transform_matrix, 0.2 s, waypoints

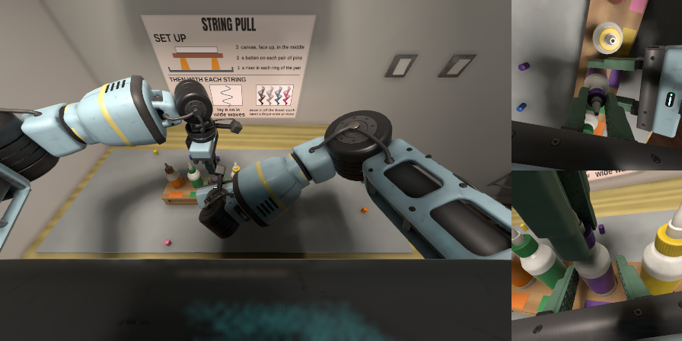R 465 131 952, 85 25 -46, 27 -96 -2, 50. L 466 132 1017, 0 0 -100, -100 0 0, 23. Base. Head 0 50. Camera 125 0 1410, 64 0 -77, 0 -100 0
right matrix: 0.452 0.271 0.850 0.465 0.105 -0.962 0.251 0.131 0.886 -0.024 -0.463 0.952; gripper: 0.050
left matrix: 0.000 -1.000 0.004 0.466 -1.000 0.000 0.001 0.132 -0.001 -0.004 -1.000 1.017; gripper: 0.023
base: 0.000 0.000 0.000
head: 0.001 0.879

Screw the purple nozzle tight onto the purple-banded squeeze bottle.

right matrix: 0.451 0.269 0.851 0.465 0.105 -0.963 0.249 0.131 0.886 -0.023 -0.463 0.952
left matrix: 0.000 -1.000 0.004 0.467 -1.000 0.000 0.001 0.131 -0.001 -0.004 -1.000 1.016; gripper: 0.017
